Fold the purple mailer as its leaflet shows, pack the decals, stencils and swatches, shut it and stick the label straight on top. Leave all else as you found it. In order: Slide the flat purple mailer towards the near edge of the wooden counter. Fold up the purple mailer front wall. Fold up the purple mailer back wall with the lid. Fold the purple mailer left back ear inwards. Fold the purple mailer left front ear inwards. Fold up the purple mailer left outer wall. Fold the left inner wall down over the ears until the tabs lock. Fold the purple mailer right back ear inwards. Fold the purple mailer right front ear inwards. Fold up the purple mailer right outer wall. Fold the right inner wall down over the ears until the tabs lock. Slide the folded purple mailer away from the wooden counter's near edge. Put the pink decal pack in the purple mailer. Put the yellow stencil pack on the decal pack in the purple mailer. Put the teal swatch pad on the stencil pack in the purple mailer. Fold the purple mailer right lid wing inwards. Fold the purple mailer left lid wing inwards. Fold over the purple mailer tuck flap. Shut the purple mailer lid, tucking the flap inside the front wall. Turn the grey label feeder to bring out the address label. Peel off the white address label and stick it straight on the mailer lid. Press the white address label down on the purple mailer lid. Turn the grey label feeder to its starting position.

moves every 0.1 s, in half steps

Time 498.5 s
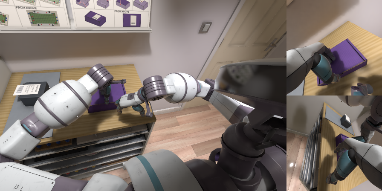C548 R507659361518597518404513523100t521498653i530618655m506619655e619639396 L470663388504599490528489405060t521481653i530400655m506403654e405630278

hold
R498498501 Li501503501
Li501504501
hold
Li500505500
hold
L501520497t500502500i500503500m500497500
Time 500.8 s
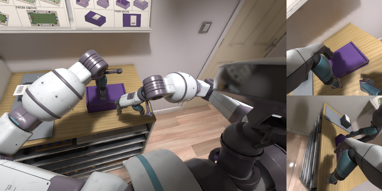C548 R506658361518597518404513523100t521498653i530618655m506619655e619639396 L466649385504599486528485405101t521503653i530382655m506382654e403623278

hold
hold
R500500504500502500500 L500500504 B499500501
R500500509 L500500509 B497499502
R499500512 L500500513500502500500 B495499503
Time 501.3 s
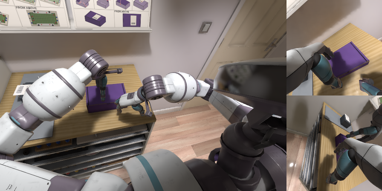C548 R506658362518597517404514523100t521498653i530618655m506619655e619639396 L466649385504599486528485405101t521503653i530382655m506382654e403623279

R501500515500502500500 L500500518 B493499504
R501500520 L500500522500502500500 B491498505
R498502523500502500500 L502500526 B489498506
R498500528500504500500e513490503 L503500532500502500500 B488498507
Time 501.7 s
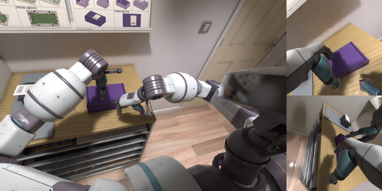C548 R506658362518597517404514523100t521498653i530618655m506619655e620638393 L466649385504599485528485405101t521503653i530382655m506382654e406624277

R499500530 L502500535500504500500 B487497508
R498500532500502500500 L501500538 B486497509
R499502534500504500500 L501502538501504502500 B486497509
R500500536 L502500539503504501500 B485497509
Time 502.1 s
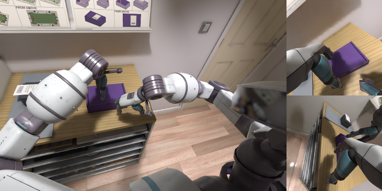C548 R506659362518597517404514523100t521498653i530618655m506619655e622637390 L466649385504599485528484405101t521503653i530382655m506382654e411625274

R498500537501504502500 L501500542502504499500 B484497509
R498500537501504502500 L503500541500504500500 B484497509
R500500536500504500500 L500498540501504502500 B485497509
R500502536500504500500 L501500542 B485497510
